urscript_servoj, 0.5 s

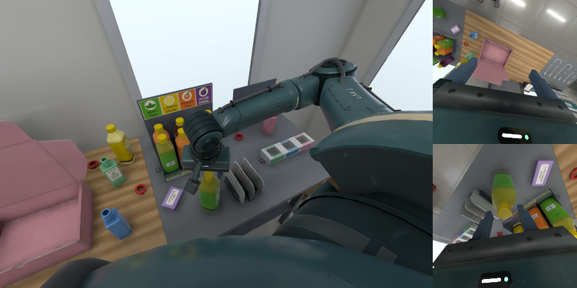R joints 80 54 -96 134 65 -91 121, 347 -206 197, 17 -14 -98, 64 77 0, 52. L joints 168 33 -147 67 -38 115 -166, 382 337 664, 0 0 -100, 0 100 0, 110. Torso joints 497. Base. Head -36 46. Camera 94 -48 626, 56 -41 -72, -59 -81 0
servoj([1.3949, 0.9383, -1.6696, 2.3305, 1.1416, -1.5848, 2.1132]) # right
rq_move(135) # right
servoj([2.9327, 0.5734, -2.5600, 1.1703, -0.6650, 2.0131, -2.9024]) # left
rq_move(0) # left
set_torso([0.497])
set_base([0.000, 0.000, 0.0000])
set_head([-0.6328, 0.7997])

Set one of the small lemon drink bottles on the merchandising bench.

servoj([1.4460, 1.0305, -1.6269, 2.2098, 1.2071, -1.5080, 1.6999]) # right
